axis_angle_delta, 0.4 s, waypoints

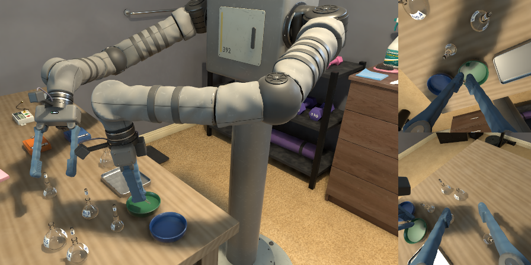R 711 -44 127, 43 52 -74, 77 -64 0, 67. L 569 98 61, -11 7 -99, -57 -82 1, 5. Camera 879 656 550, -60 -66 -45, -74 68 0

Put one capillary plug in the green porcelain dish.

right position: 0.0 0.1 0.0; rotation: -0.92 0.01 0.39 0.7
left position: -0.3 -0.1 -2.5; rotation: 0.59 0.81 -0.02 6.2; gripper: 2.0
